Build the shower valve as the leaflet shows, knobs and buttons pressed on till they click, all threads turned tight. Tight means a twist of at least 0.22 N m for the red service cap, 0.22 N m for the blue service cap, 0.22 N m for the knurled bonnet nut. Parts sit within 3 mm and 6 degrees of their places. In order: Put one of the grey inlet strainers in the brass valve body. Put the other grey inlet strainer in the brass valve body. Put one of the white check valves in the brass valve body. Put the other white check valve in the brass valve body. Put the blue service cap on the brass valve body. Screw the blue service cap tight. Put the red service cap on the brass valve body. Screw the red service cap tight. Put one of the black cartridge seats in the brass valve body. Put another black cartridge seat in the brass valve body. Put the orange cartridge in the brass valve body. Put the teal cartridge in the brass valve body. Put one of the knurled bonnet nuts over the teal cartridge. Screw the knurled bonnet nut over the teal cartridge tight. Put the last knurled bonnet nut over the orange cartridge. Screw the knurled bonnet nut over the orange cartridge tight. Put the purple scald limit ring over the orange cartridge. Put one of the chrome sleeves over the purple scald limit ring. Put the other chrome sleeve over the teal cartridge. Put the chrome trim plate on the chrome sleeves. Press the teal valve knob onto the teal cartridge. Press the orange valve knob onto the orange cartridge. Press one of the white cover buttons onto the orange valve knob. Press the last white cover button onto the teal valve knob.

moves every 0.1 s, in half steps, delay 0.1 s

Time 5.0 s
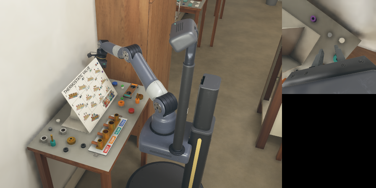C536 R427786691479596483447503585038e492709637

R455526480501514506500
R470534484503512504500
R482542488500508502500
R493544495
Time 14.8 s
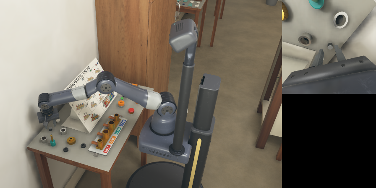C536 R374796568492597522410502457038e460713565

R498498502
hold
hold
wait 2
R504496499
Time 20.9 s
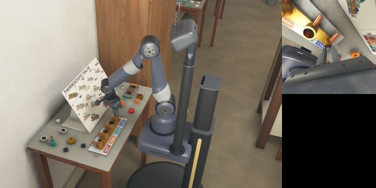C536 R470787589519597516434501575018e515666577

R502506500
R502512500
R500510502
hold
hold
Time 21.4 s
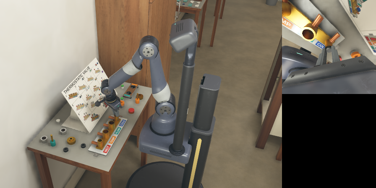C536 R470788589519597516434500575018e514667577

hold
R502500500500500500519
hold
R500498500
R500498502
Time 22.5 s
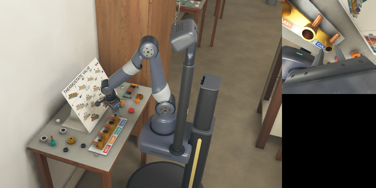C536 R470788589519597516434501575037e514667577

R504468530499528504500
R509486551495548507500
R510504571495564509500
R509512586497576510500
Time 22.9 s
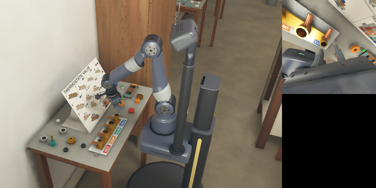C536 R471784596519598510452500588037e518665579

R510516591499582510500
R510518593499582510500
R508518592502580512500
R510518591506582511500
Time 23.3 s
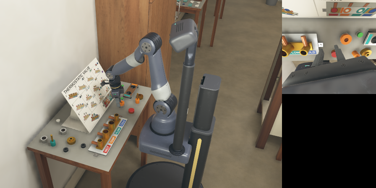C536 R472787615513599498511501599037e516667589

R510518591507580509500
R508520592507576509500
R508522578507566507500
R508526559507552505500
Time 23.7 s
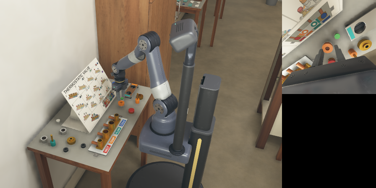C536 R474791636504600497566500575037e514670599

R505520534504530503500
R502510514502512502500
hold
hold
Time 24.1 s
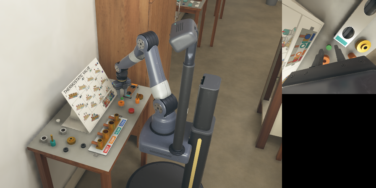C536 R475795644500600499583500555037e513672605

hold
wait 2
R502498498
hold
hold
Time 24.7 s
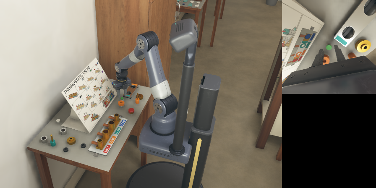C536 R475795644500600499583500555037e513672605

hold
R500520500
R500536500
R500526500
hold
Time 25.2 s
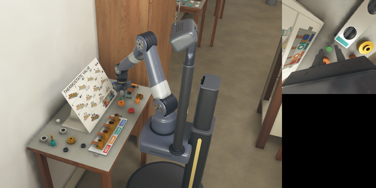C536 R475799644500600499583500555037e511674607

R500500500
hold
R502500500500500500472
R502498500
hold
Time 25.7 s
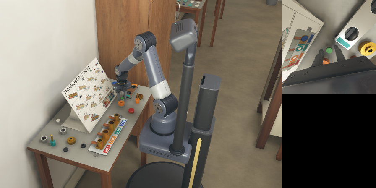C536 R475801644500600499583500555036e510674608

hold
hold
hold
R500496500
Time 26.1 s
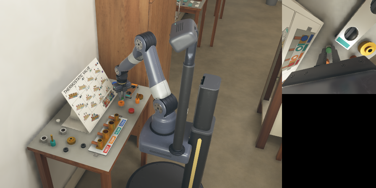C536 R475801644500600499583500555019e510674608

R499472494
R500446484500494500500
R496438456502482500500
R492446426502472500500
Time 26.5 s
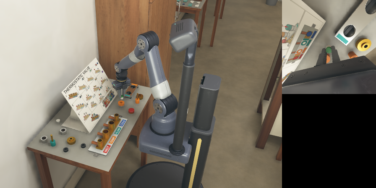C536 R475794643500600499582500557019e513672603

R489458401500466500500
R489468386498460500500
R490478382498460500500
R490486380498460500500
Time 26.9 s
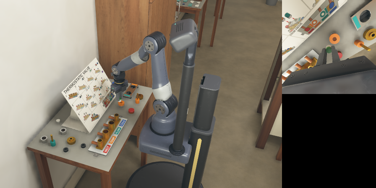C536 R472785622500600501565499576019e521666588

R488490383498462500500
R489494388498464500500
R492502412498472498500
R494510442498482498500
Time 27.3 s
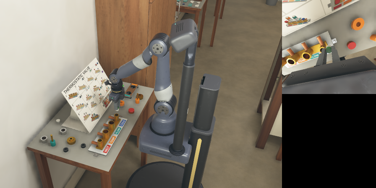C536 R470782595500600501538499592019e528664579

R498508472498490500500
R501504492
R500500500
hold
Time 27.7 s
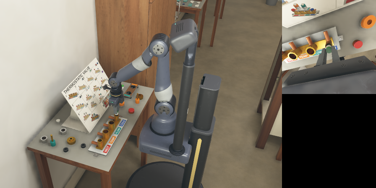C536 R470784589501600500532500595019e527664578

hold
hold
R500500502
hold
R500500502
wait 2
R500504500
R502508500
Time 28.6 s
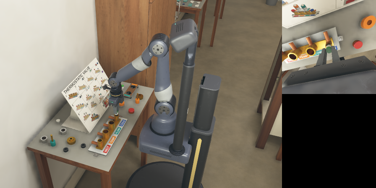C536 R470784589501600500533500595019e527664578

R502512500
R500512502
R500506502
hold
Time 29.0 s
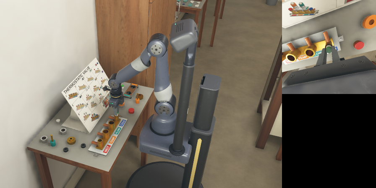C536 R470786589501600500533500595019e525664578

hold
R500510500
R500520500
R500514502
R500504502
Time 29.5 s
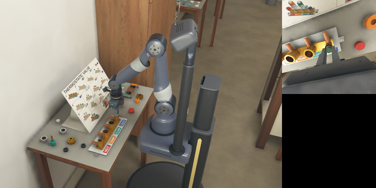C536 R470788589501600500533500595019e523664579

hold
hold
R500500500500500500519
hold
hold
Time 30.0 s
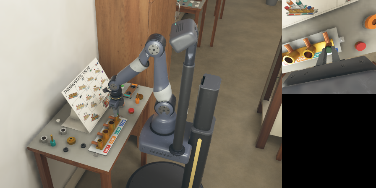C536 R470789589501600500533500595021e522665579

hold
hold
hold
R501490508500502500500
R503472522500504500500
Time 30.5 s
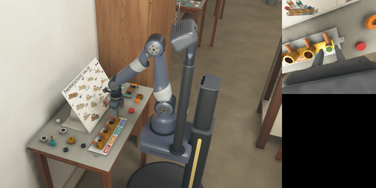C536 R470789589501600500533500595038e522665579

R504468548500512500500
R505484582500520500500
R507500612500526500500
R509510624500530500500
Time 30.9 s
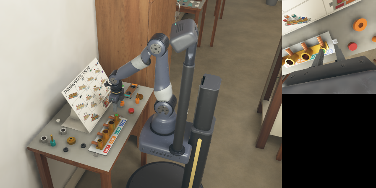C536 R470784600501600500541500591038e525664581

R507514630500532500500
R508514634502532500500
R508514634502532500500
R508516634502532500500
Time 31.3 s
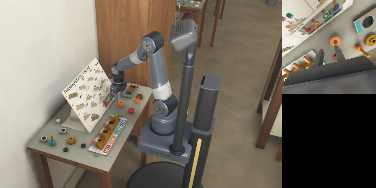C536 R471787628500600499561501579038e518667593

R508516632502532500500
R508516632502532500500
R507516630502532500500
R507518626502532500500
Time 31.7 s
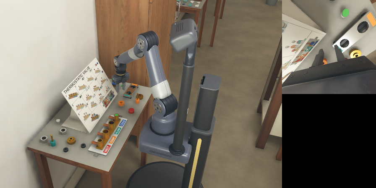C536 R472790657500600499578501562038e513674609

R504518608502526500500
R503520580502520500500
R502516546502512500500
R500508518
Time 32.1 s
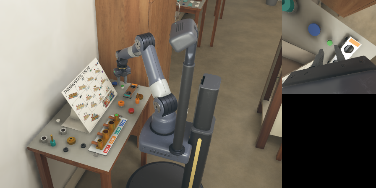C536 R473794680500600499589500546038e510684624

hold
R500500498
hold
hold
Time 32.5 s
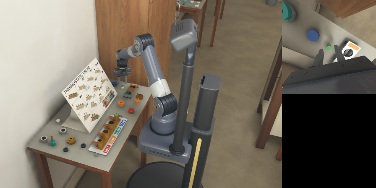C536 R473796682500600500590500544038e509685626

hold
R501498496
hold
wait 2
R500518500
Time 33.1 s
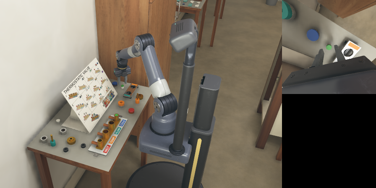C536 R473795682500600500590500544038e509685626

R500536500
R502528500
R502508500
hold
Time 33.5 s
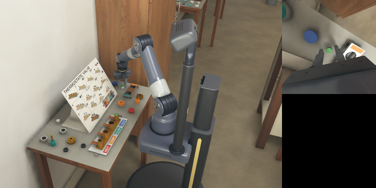C536 R473801682500600500590500544038e508687628

hold
R500498498500500500472
hold
hold
hold
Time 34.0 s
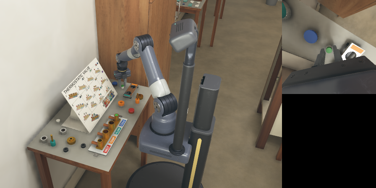C536 R473801682500600499590500544028e508687628

R502500500
hold
R502496498
R499476490500498500500
R497454474500492500500
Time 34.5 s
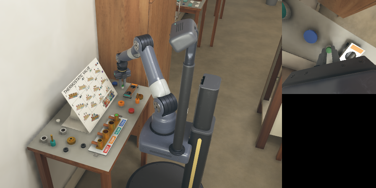C536 R473801682500600499590500544019e508687628

R492452441500484500500
R486464407500474500500
R481474386500468500500
R481480375498466500500
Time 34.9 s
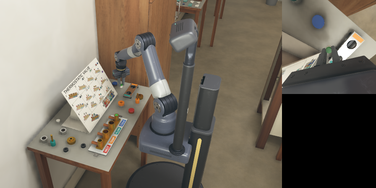C536 R471792670500600500584500554019e510679617

R481482373498464500500
R479482370498464500500
R479482370498464500500
R481484371498464500500
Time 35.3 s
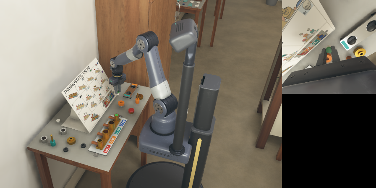C536 R467787642501600500566500575019e513671601

R481486371500464500500
R479486372498464500500
R477486370498464500500
R477486372498464500500
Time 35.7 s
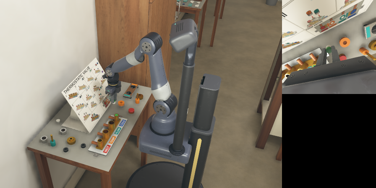C536 R463784614501600500543499590019e517666587

R479488370498462500500
R479490372498464500500
R479492370498464500500
R479494372498464500500
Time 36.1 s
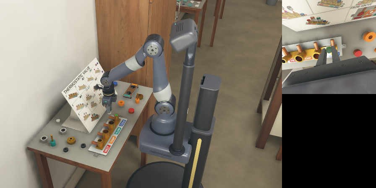C536 R459782585501600501517499599019e520665577

R479496372498464500500
R477498370498464500500
R477502376498466500500
R480506384498468500500
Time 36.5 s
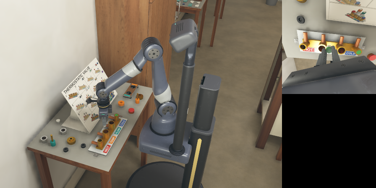C536 R455781557501600501489499599019e517666570

R483510403498472500500
R487514433498480500500
R494510467
hold
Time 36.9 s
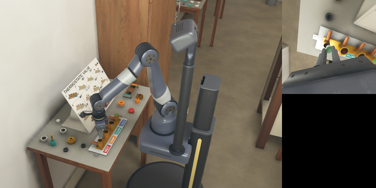C536 R452783536501600501469499595019e510669562

hold
hold
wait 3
R501498504
hold
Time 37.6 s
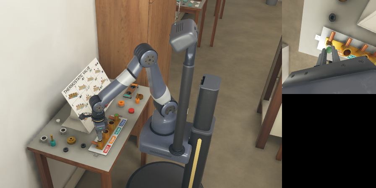C536 R451784535500600500469500595019e510669561

hold
hold
R502504502
R502508502
R500512502
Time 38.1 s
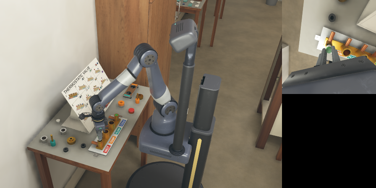C536 R451784535500600500469500595019e510669561

R500510502
R500506502
hold
hold
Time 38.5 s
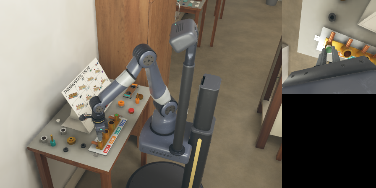C536 R451786535500600500469500595019e508670561

R500502500
R500500500
R502500500
R502502502
hold
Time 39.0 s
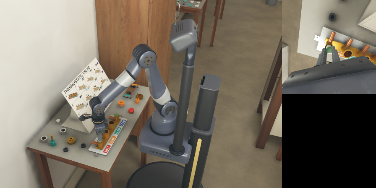C536 R451786535500600500469500595019e508670561

hold
R500498502
hold
R500500502
R502510502
R502518502
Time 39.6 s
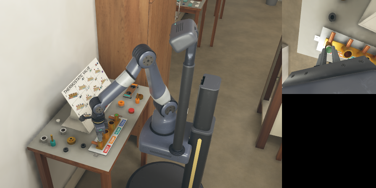C536 R451787535500600500469500595019e508670561

R500512502
R500502502
hold
hold
R502500502500500500538
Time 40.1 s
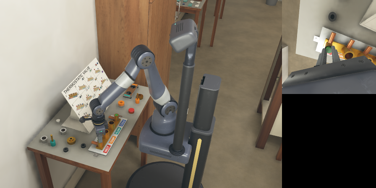C536 R451789535500600500469500595019e506671560

hold
R500498502
hold
hold
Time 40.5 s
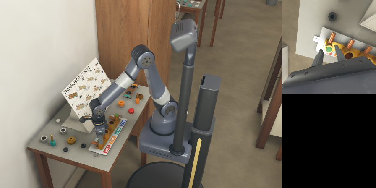C536 R451789535501600500469500595043e506671560

hold
hold
hold
R503488508
R505470522500502500500
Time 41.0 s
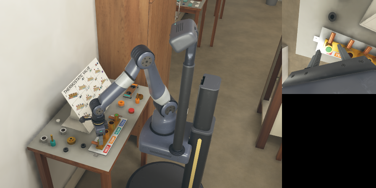C536 R451789535501600500469500595057e506671560

R511464549500506500500
R517476582500512500500
R521488610498514500500
R522498622498516500500
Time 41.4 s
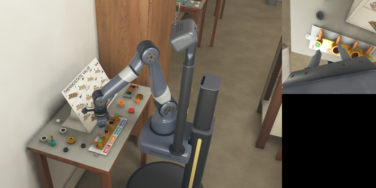C536 R454783549501600500475500597057e513667566

R525502624500518500500
R525502626502518500500
R523502628502516500500
R523502628502516500500
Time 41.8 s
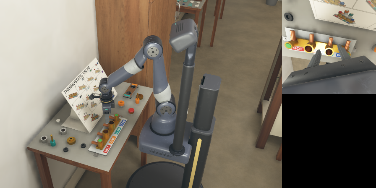C536 R458783576500600499488501599057e518665575

R523502626502518500500
R523502630500518500500
R523502628500518500500
R523502630502518500500
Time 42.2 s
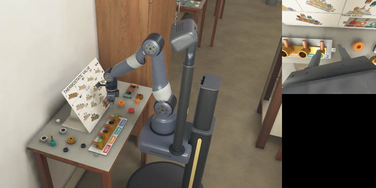C536 R463784604500600497501503600057e520665582

R521502630502518500500
R519504631502518500500
R519504631502518500500
R519504629502518500500
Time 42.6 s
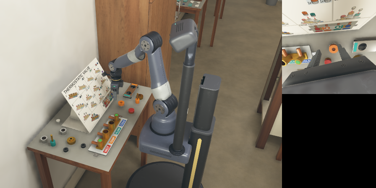C536 R467784632499600497514503599057e517668593

R514506631502520500500
R510510632502522500500
R501514627502524500500
R488520625502526500500
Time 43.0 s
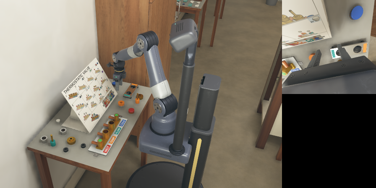C536 R469786660499600498530502595057e513673608

R473526615502528498500
R462530606502530498500
R459534588502526498500
R468534559502520500500
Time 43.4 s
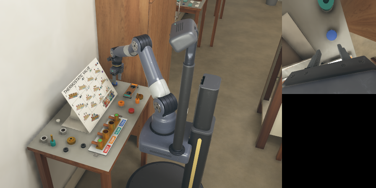C536 R464791682500600498547502588057e506686625

R478524533502512500500
R490510513
hold
hold
